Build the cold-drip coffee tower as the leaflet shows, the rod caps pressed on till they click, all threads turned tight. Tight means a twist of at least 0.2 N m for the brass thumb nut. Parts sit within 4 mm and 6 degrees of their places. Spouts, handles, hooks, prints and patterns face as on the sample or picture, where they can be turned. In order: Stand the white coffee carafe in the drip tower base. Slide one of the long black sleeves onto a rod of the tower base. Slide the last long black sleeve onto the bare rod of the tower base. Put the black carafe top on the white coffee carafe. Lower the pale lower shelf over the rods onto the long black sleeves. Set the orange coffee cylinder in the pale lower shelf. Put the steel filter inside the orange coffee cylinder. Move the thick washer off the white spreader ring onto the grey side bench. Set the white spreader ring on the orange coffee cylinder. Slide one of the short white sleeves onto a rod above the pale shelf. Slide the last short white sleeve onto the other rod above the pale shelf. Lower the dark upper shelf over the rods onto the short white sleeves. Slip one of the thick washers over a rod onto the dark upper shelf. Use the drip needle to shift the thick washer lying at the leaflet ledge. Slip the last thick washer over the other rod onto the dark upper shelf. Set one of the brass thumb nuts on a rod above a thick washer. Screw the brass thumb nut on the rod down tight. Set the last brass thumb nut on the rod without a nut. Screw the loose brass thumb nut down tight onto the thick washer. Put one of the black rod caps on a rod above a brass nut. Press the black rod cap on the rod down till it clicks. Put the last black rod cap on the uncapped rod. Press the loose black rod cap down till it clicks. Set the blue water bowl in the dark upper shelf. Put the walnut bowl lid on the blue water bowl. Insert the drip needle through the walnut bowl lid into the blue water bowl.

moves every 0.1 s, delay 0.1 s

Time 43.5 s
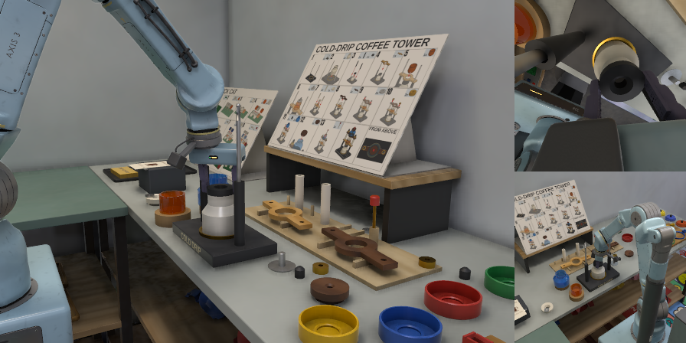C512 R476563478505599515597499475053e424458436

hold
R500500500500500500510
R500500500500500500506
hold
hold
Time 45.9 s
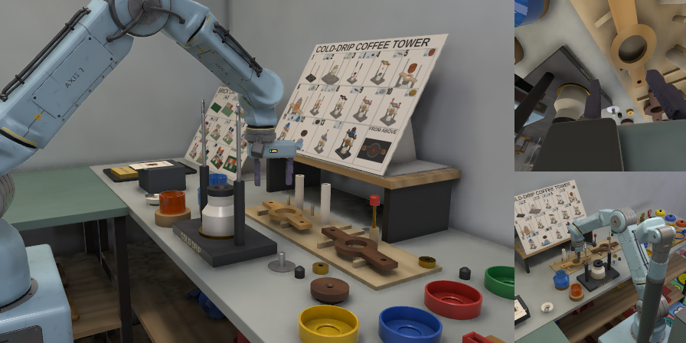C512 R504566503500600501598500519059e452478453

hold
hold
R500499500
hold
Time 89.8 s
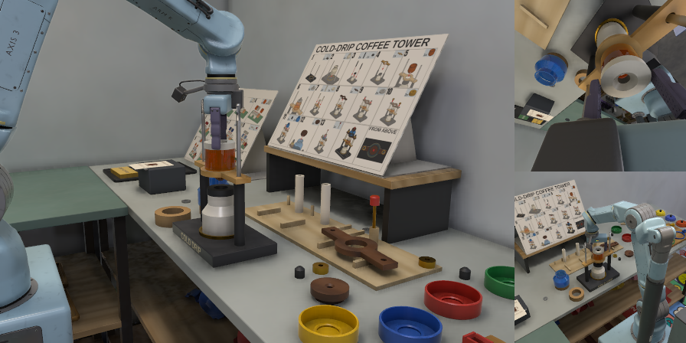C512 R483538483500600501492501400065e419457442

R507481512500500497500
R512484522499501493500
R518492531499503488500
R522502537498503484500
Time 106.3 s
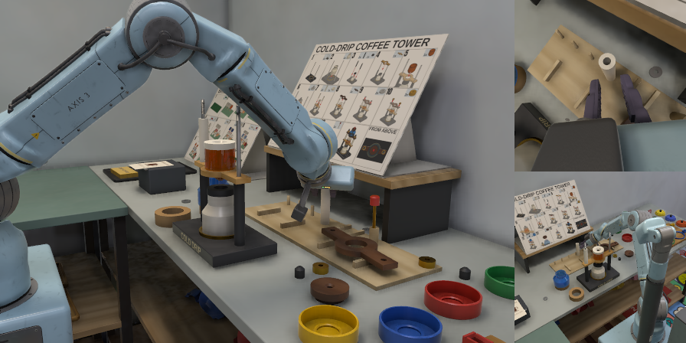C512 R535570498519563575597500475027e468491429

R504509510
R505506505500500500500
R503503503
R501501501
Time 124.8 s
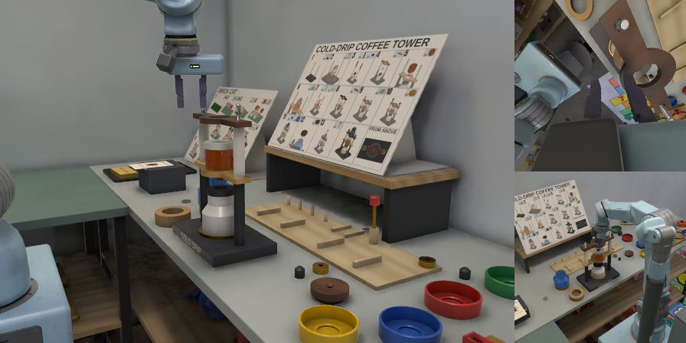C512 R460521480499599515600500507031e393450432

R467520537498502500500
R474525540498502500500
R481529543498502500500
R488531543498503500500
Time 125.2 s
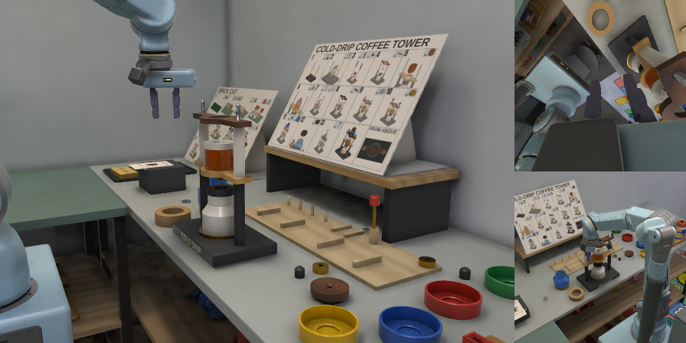C512 R448529494500599512600500505031e394450435

R494533543498503500500
R498534543498502500500
R501535543498502500500
R503535542498503500500
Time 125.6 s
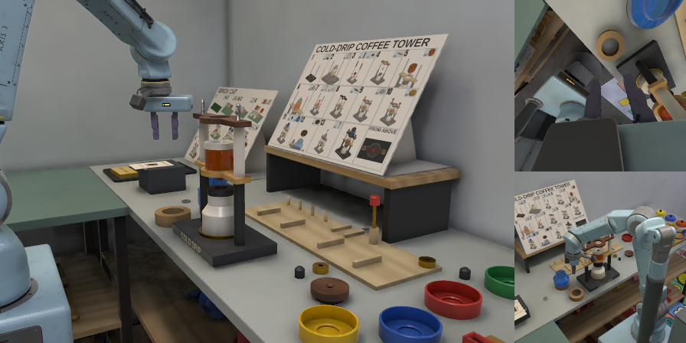C512 R445543513500600508600500501031e408454447

R505536540498503500500
R506537540498503500500
R506538540498503500500
R505539539498502500500
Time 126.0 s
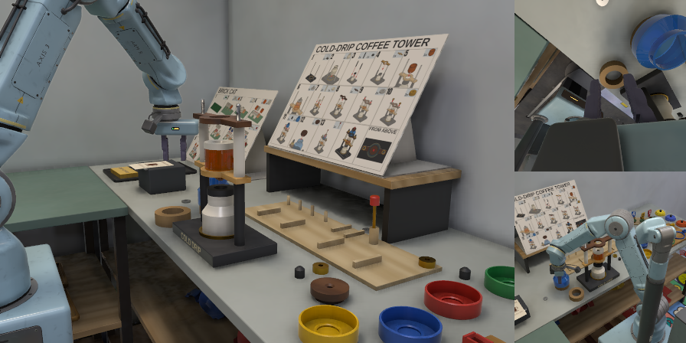C512 R446558531500600504600501497031e422464465

R504537535498502500500
R503535532499502500500
R502528525499502499500
R501519516
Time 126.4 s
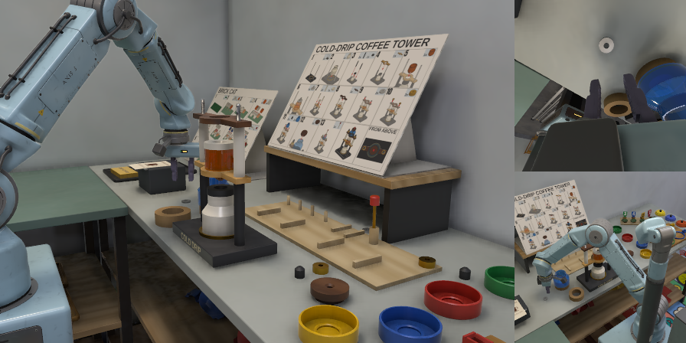C512 R448577548499600501600501493031e429480485

R500510508500501500500
R500504503
hold
hold
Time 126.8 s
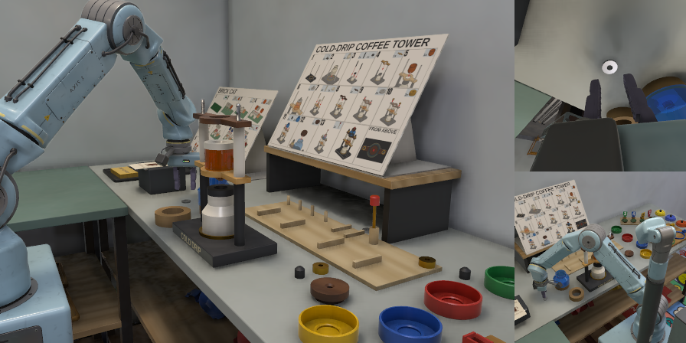C512 R448581552500600501600500492031e430482488

hold
R501506500
R501512500
R500517500
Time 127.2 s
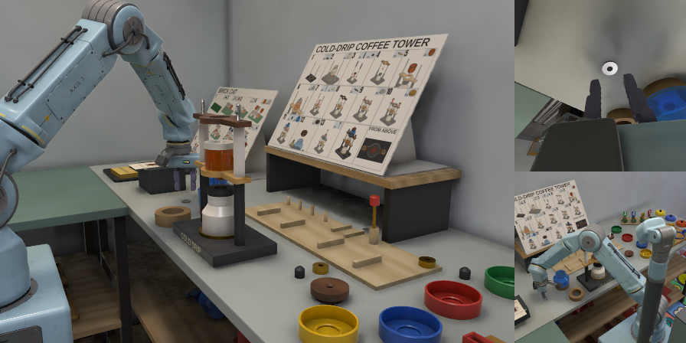C512 R448582552500600501600500492031e430482488

R500518499
R502514499
R503508500
R502504500
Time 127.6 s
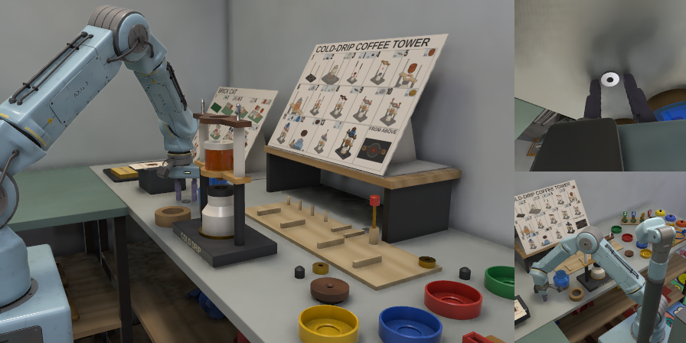C512 R449589551500600501600500492031e432486491

hold
hold
hold
R500500500500500500488
hold
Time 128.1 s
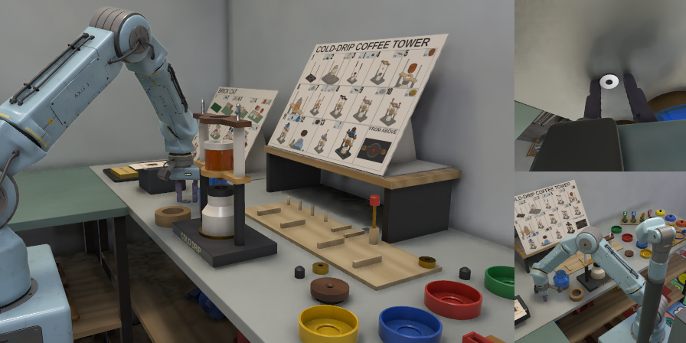C512 R449589551500600501600500492029e432486491

hold
hold
hold
R500500500500500500492
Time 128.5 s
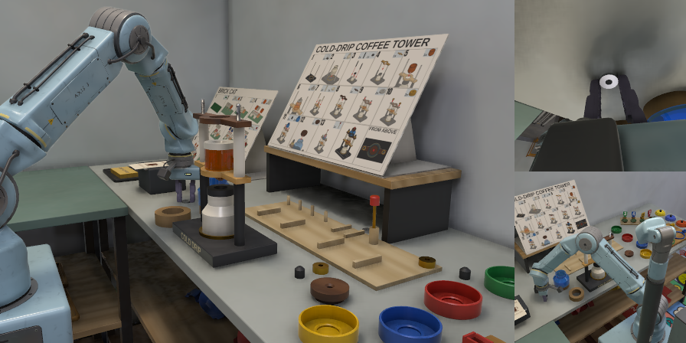C512 R449589551500600501600500492024e432486491

R500497500
R500491500
R501482497
R503472491500500500504
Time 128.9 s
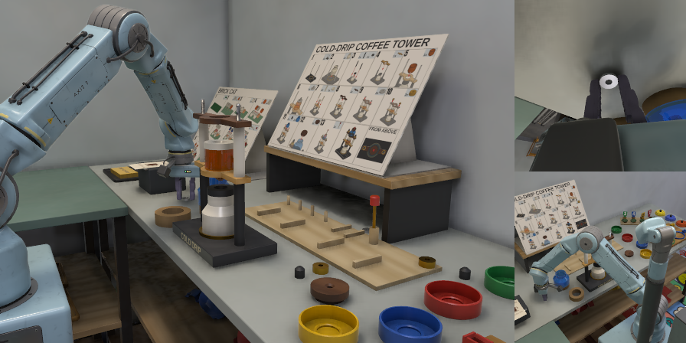C512 R449587551500600501600500492023e432485490

R505464485
R507459479
R509457475
R509457474
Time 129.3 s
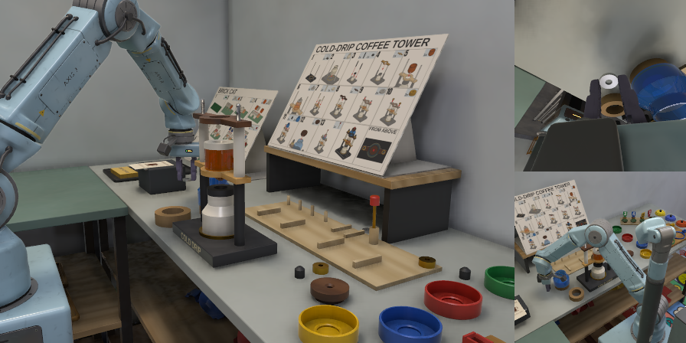C512 R452568542500600501600500492024e428473478

R510458474
R510458472
R510459472
R511459472
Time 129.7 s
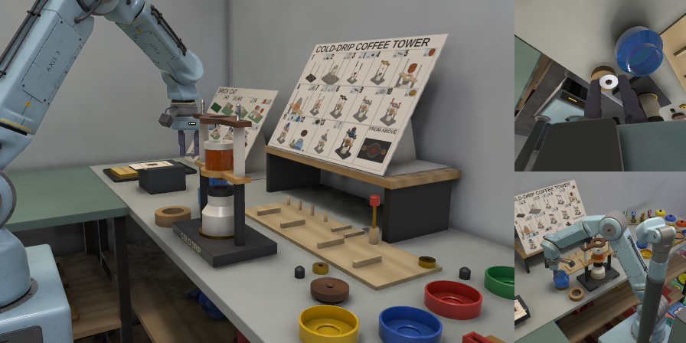C512 R456552532500600501600500492024e425466467

R512460471
R512460470
R511461469
R512462469
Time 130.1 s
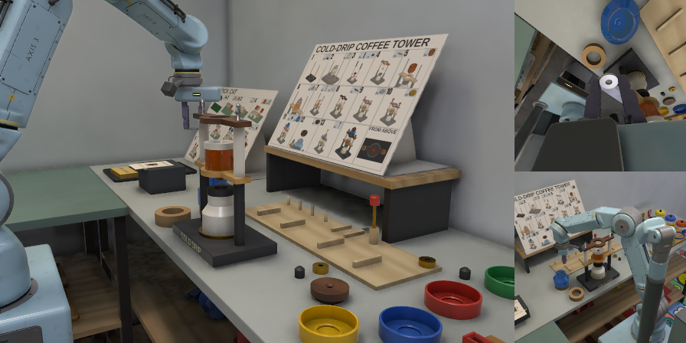C512 R461534519500600501600500492024e419459455

R513463468
R514465466
R513470464
R511479466
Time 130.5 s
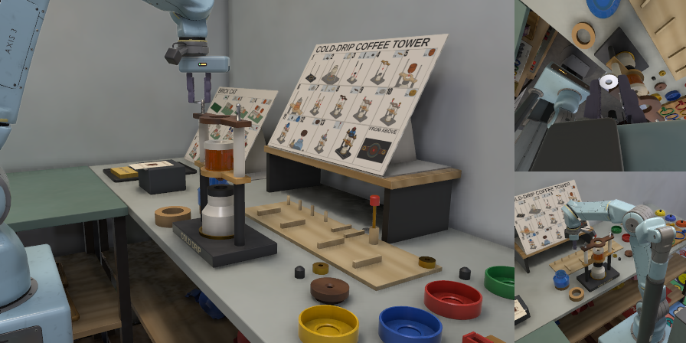C512 R467517502500600501600500492024e411454444

R508489471
R504498479
R501502489
hold
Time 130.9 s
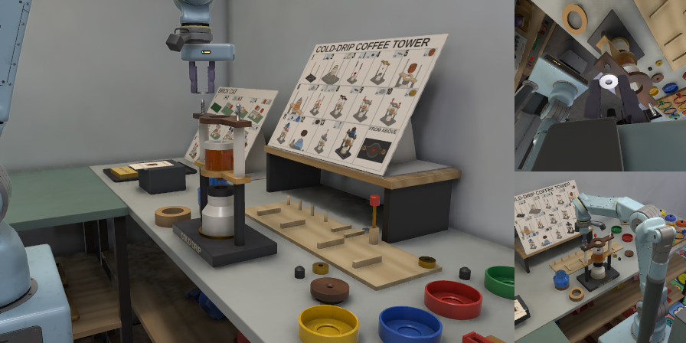C512 R469515493500600501600500492024e408453440

hold
hold
R500503500
R499505500
R499505500
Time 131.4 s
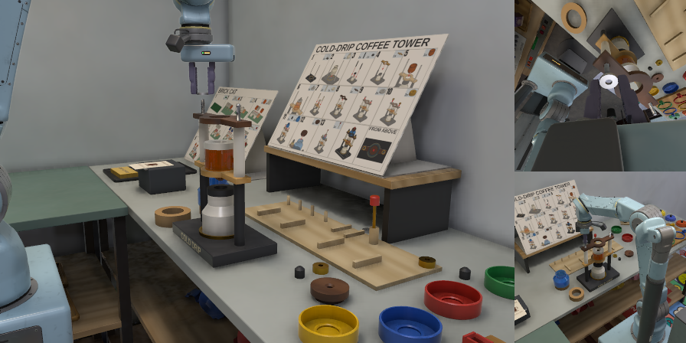C512 R469515493500600501600500492024e408453440

R500504500
R500504500
R500505500
R500507500
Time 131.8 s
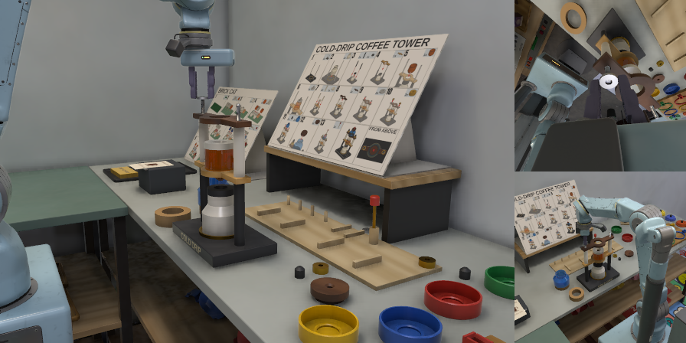C512 R469517493500600501600500492024e408453440

R500511500
R500513500
R500513500
R500510500
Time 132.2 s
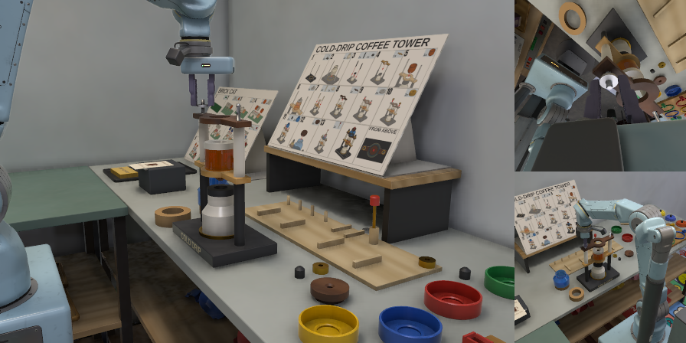C512 R469521493500600501600500492024e409453441

R500506500
R500503500
hold
hold
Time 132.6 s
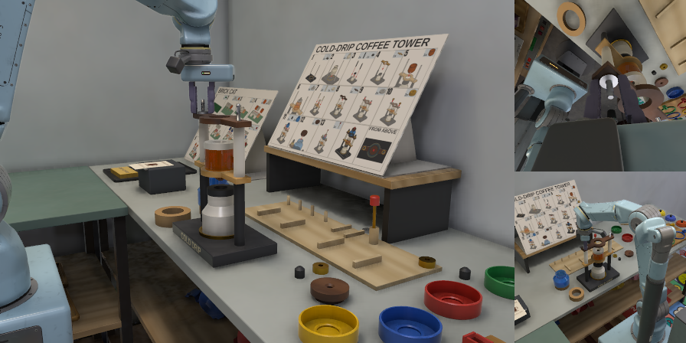C512 R469524493500600501600500492024e410454441

R500501500499500500510
R500501500500500500505
R500501500500500500500
hold
hold
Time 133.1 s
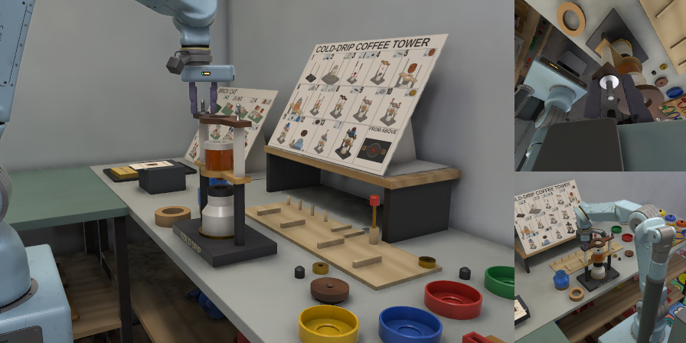C512 R469525493500600501600500492029e410454441

hold
R499500500
hold
R499496500
R499490500
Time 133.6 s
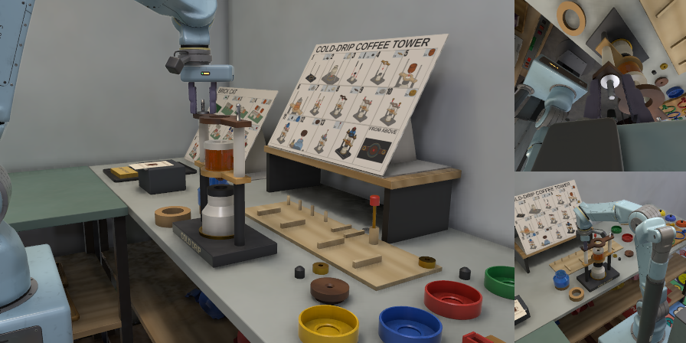C512 R469525493500600500600500492029e409453441

R500481500
R501473500
R509472498500502500500
R522478494501505500500
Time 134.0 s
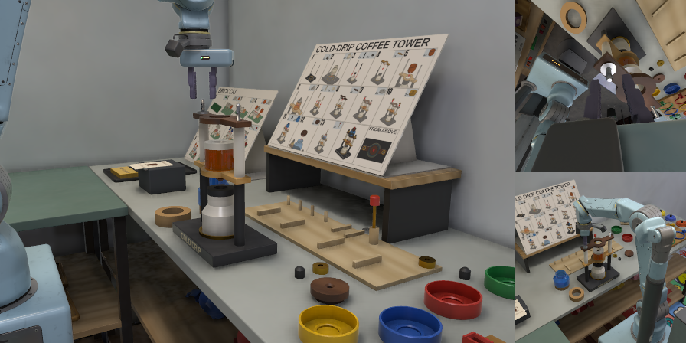C512 R470514493500600501600500491029e408453440

R536489491501510500500
R544499490501515500500
R546508490502519500500
R546514490502520499500
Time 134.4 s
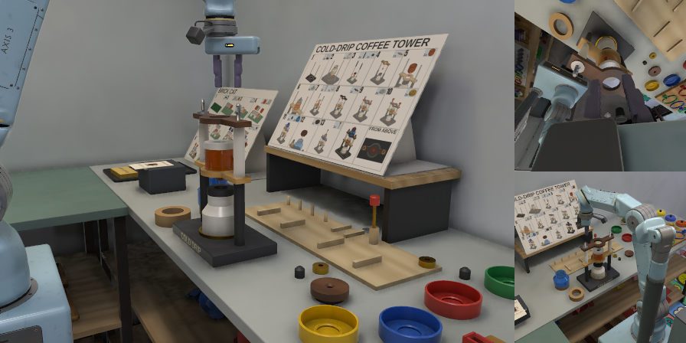C512 R487512489500600503596501471029e419457443

R546518490502520499500
R543520491502519499500
R542523491502519499500
R540525492502519498500
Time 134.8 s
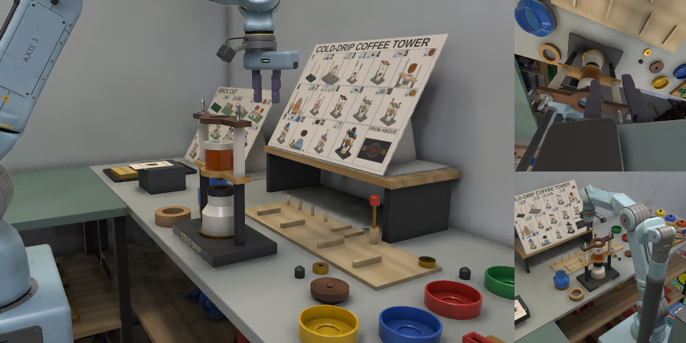C512 R506521485502600505583501444029e433463446

R540527492502519498500
R538528492502519498500
R538529492501519498500
R538530492501519498500
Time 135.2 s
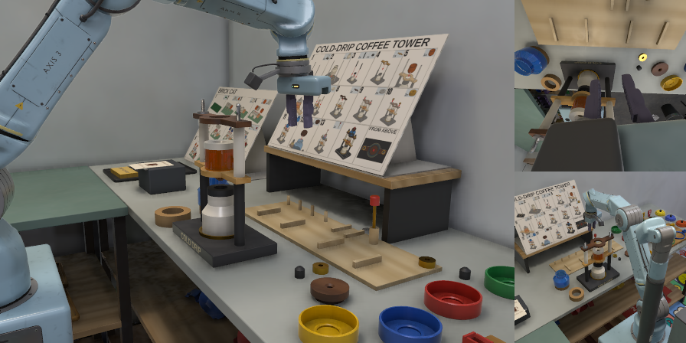C512 R524533481506600506564501423029e445471448

R539530492501519498500
R538530492501519498500
R538529492501519498500
R539528492501519498500
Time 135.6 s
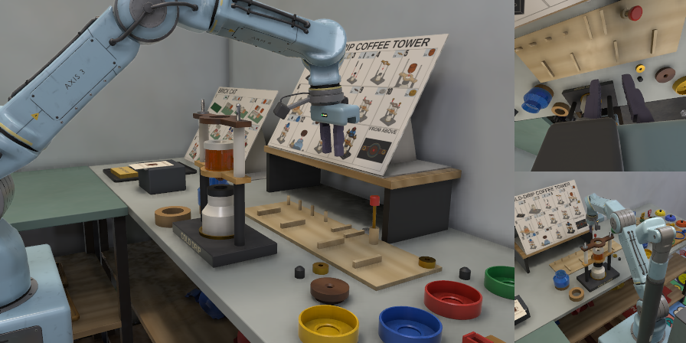C512 R538545478510599505542501409029e455480450

R538525491501518497500
R537523491500517497500
R530516493500514498500
R521510495500509499500
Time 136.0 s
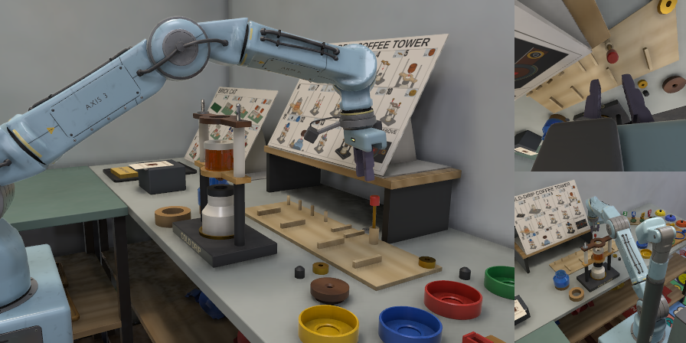C512 R555555474514599503517500401029e467495453

R511504497500505499500
R505501499
hold
R500500500
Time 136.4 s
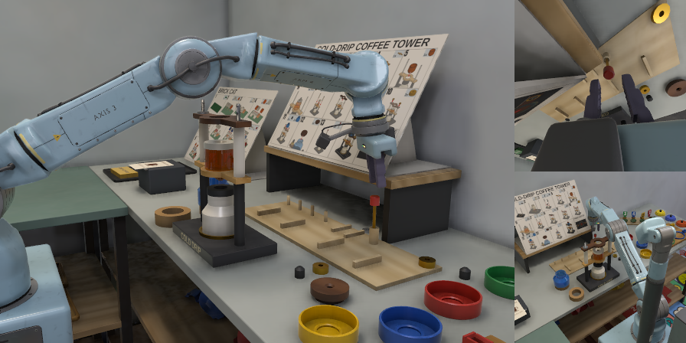C512 R559557474515599502510500401029e472503453

hold
hold
R500501500e500496499
Re501492499
Re501488500
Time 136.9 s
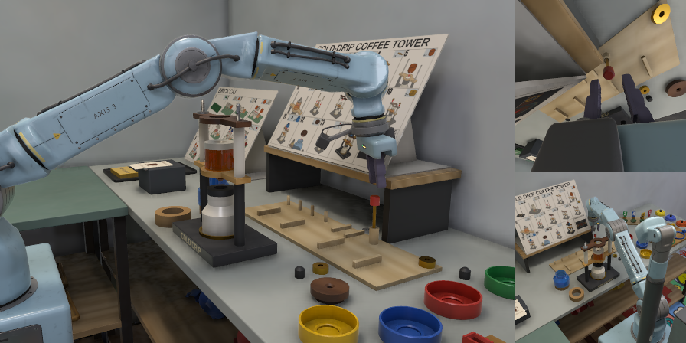C512 R559557473515599502510500401029e472501453

Re501486501
Re501485501
Re502485500
Re502486500
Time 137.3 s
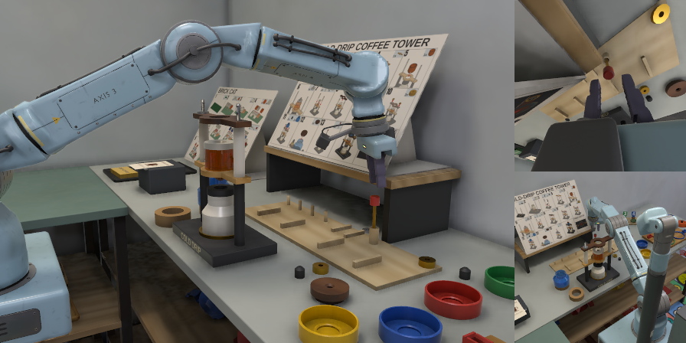C512 R559557473515599502510500401029e473497453

R499500500e501488501
Re501490501
R500499500
hold
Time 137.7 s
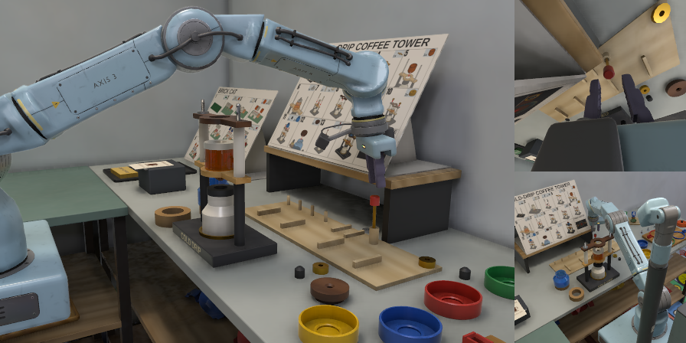C512 R559557474515599502510500401029e473491454

hold
hold
hold
hold
R500506500501500500496
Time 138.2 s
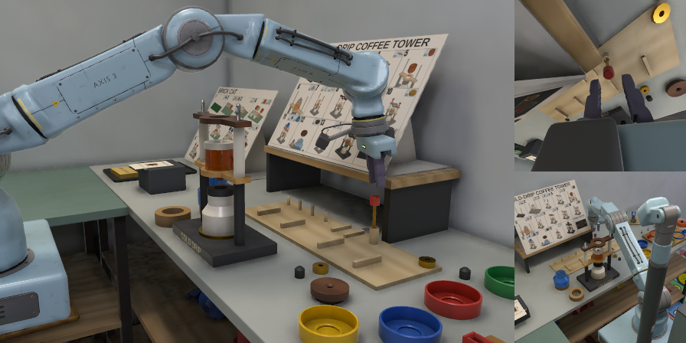C512 R559557473515599502510500401029e473491454

R500513500
R500519500
R500519500
R500516498
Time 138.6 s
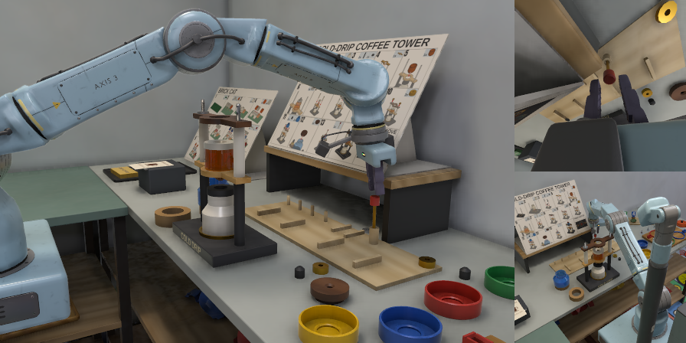C512 R559563474515599503510501401025e474493453

R500510497
R500503498
hold
hold
